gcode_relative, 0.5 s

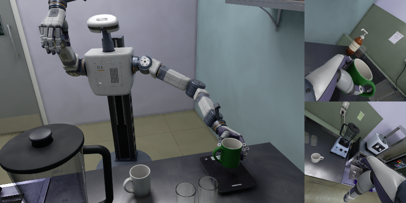R 625 -33 548, 0 0 -100, 100 0 0, 96, tips 15 -12 123, 21 106 124, 4 106 125, -13 107 122, -28 104 102. L 719 603 129, 92 -33 -21, -34 -94 0, 70, tips 15 -4 125, 20 -90 125, 3 -90 125, -13 -90 122, -28 -86 109. Camera 1524 359 733, -90 -7 -42, -5 100 -5

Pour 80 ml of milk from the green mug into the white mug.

T2 G91 G1 X-0.6 Y-0.4 Z0.9 A0.0 B0.0 C0.0 S55.8
